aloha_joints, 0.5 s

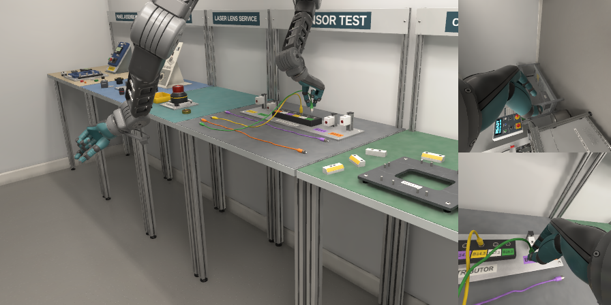R joints 24 57 -111 119 -147 90 58, 37 -334 116, 16 -20 -97, -80 -60 0, 0, tips 16 37 125, 16 58 127, 7 46 62, -10 43 55. L joints 8 49 -57 82 -44 -48 53, 471 435 100, 35 73 -58, -90 43 0, 15, tips 15 -26 124, 15 -68 126, 6 -44 75, -10 -40 66. Torso joints 673. Base. Camera -573 1276 539, 50 -80 -34, -86 -51 -6
[0.144, 0.849, -0.999, 1.424, -0.762, -0.834, 0.925, 0.16, 0.015, -0.026, 0.124, 0.015, -0.068, 0.126, 0.006, -0.044, 0.075, -0.010, -0.040, 0.066, 0.424, 0.990, -1.933, 2.071, -2.574, 1.579, 1.018, 0.00, 0.016, 0.037, 0.125, 0.016, 0.058, 0.127, 0.007, 0.046, 0.062, -0.010, 0.043, 0.055, 0.673, 0.000, 0.000, 0.000]

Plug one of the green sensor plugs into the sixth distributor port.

[0.144, 0.848, -0.999, 1.423, -0.762, -0.834, 0.925, 0.15, 0.015, -0.026, 0.125, 0.015, -0.068, 0.126, 0.006, -0.044, 0.074, -0.010, -0.040, 0.066, 0.366, 0.960, -1.891, 1.864, -2.624, 1.657, 1.273, 0.00, 0.018, 0.052, 0.120, 0.019, 0.043, 0.122, 0.007, 0.046, 0.062, -0.010, 0.043, 0.055, 0.673, 0.000, 0.000, 0.000]
